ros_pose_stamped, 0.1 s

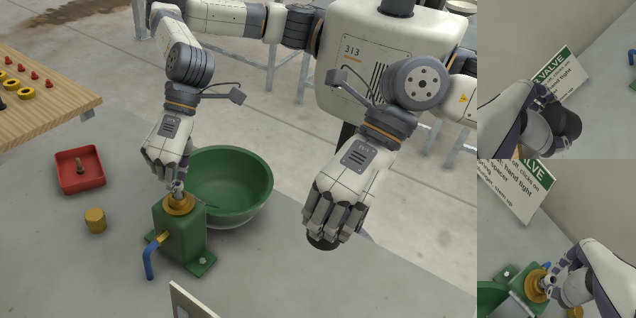R 596 -174 989, 0 0 -100, 97 26 0, 9, tips 15 29 124, 16 62 125, 7 45 63, -10 42 56, -22 42 51. L 567 114 1072, 0 0 -100, -99 17 0, 47, tips 15 -13 124, 21 -75 125, 4 -76 125, -12 -68 122, -28 -70 110. Base. Camera 962 214 1508, -63 -42 -65, -59 81 5
right_pose: {position: {x: 0.5958, y: -0.1736, z: 0.9891}, orientation: {x: -0.610, y: -0.793, z: 0.000, w: 0.001}}
right_gripper: {position: 0.0092}
right_thumb: {thumb_x: 0.0153, thumb_y: 0.0290, thumb_z: 0.1239}
right_index: {index_x: 0.0158, index_y: 0.0615, index_z: 0.1254}
right_middle: {middle_x: 0.0069, middle_y: 0.0448, middle_z: 0.0629}
right_ring: {ring_x: -0.0104, ring_y: 0.0420, ring_z: 0.0561}
right_little: {little_x: -0.0221, little_y: 0.0421, little_z: 0.0510}
left_pose: {position: {x: 0.5669, y: 0.1145, z: 1.0724}, orientation: {x: -0.645, y: 0.764, z: 0.001, w: 0.000}}
left_gripper: {position: 0.0474}
left_thumb: {thumb_x: 0.0151, thumb_y: -0.0133, thumb_z: 0.1241}
left_index: {index_x: 0.0212, index_y: -0.0752, index_z: 0.1253}
left_middle: {middle_x: 0.0042, middle_y: -0.0762, middle_z: 0.1254}
left_ring: {ring_x: -0.0124, ring_y: -0.0680, ring_z: 0.1215}
left_little: {little_x: -0.0279, little_y: -0.0705, little_z: 0.1095}
base: {forward: 0.0000, left: 0.0000, turn_left: 0.000}

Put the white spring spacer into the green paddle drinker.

right_pose: {position: {x: 0.5958, y: -0.1735, z: 0.9845}, orientation: {x: -0.610, y: -0.793, z: -0.001, w: 0.001}}
right_gripper: {position: 0.0000}
right_thumb: {thumb_x: 0.0164, thumb_y: 0.0420, thumb_z: 0.1202}
right_index: {index_x: 0.0176, index_y: 0.0487, index_z: 0.1208}
right_middle: {middle_x: 0.0069, middle_y: 0.0450, middle_z: 0.0634}
right_ring: {ring_x: -0.0106, ring_y: 0.0422, ring_z: 0.0560}
right_little: {little_x: -0.0217, little_y: 0.0421, little_z: 0.0509}
left_pose: {position: {x: 0.5668, y: 0.1144, z: 1.0728}, orientation: {x: -0.645, y: 0.764, z: 0.001, w: 0.000}}
left_gripper: {position: 0.0321}
left_thumb: {thumb_x: 0.0161, thumb_y: -0.0393, thumb_z: 0.1186}
left_index: {index_x: 0.0193, index_y: -0.0607, index_z: 0.1226}
left_middle: {middle_x: 0.0054, middle_y: -0.0656, middle_z: 0.1227}
left_ring: {ring_x: -0.0122, ring_y: -0.0670, ring_z: 0.1213}
left_little: {little_x: -0.0279, little_y: -0.0703, little_z: 0.1095}
